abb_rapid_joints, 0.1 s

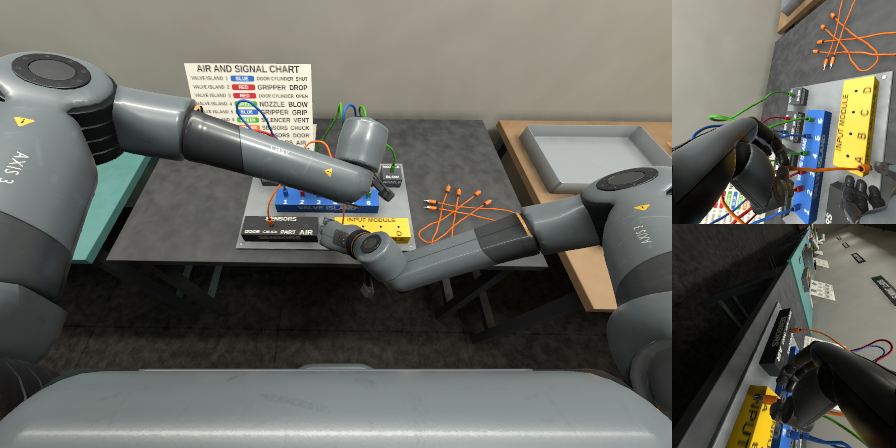R joints 63 49 -111 114 -18 -47 57, 471 -13 103, 59 -18 -79, 30 95 1, 24, tips 17 27 124, 25 67 125, 6 67 125, -14 68 121. L joints 88 36 -97 109 48 -74 62, 546 -16 235, 9 46 -88, -84 51 18, 0, tips 18 -38 108, 24 -52 109, 6 -45 63, -14 -43 56. Torso joints 772. Base. Head 0 57. Camera 120 0 713, 54 0 -84, 0 -100 0
T_ROB_R: MoveAbsJ [63.0,49.0,-111.4,114.0,-18.0,-46.9,56.6], vmax, fine, tool0;
T_ROB_R: g_MoveTo 24.0;
T_ROB_R: Set_thumb [16.7,26.7,123.5];
T_ROB_R: Set_index [25.4,67.2,124.8];
T_ROB_R: Set_middle [5.6,67.1,124.9];
T_ROB_R: Set_ring [-14.4,67.6,121.1];
T_ROB_L: MoveAbsJ [88.0,36.4,-97.4,109.4,48.3,-74.5,61.8], vmax, fine, tool0;
T_ROB_L: g_MoveTo 0.0;
T_ROB_L: Set_thumb [17.7,-38.1,107.8];
T_ROB_L: Set_index [24.4,-52.0,109.0];
T_ROB_L: Set_middle [5.6,-45.0,63.0];
T_ROB_L: Set_ring [-13.5,-42.6,56.2];
Set_torso [771.8];
Set_base [0.0,0.0,0.0];
Set_head [0.0,57.3];

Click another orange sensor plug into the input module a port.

T_ROB_R: MoveAbsJ [63.0,48.6,-111.3,113.5,-17.8,-46.7,56.5], vmax, fine, tool0;
T_ROB_R: Set_thumb [17.1,26.7,124.0];
T_ROB_R: Set_index [24.9,67.6,125.2];
T_ROB_R: Set_middle [5.6,67.2,124.8];
T_ROB_R: Set_ring [-14.8,67.9,121.1];
T_ROB_L: g_MoveTo 0.6;
T_ROB_L: Set_thumb [17.7,-44.3,105.0];
T_ROB_L: Set_index [23.6,-47.0,105.8];
T_ROB_L: Set_middle [5.6,-45.1,62.9];
T_ROB_L: Set_ring [-13.4,-42.6,56.2];
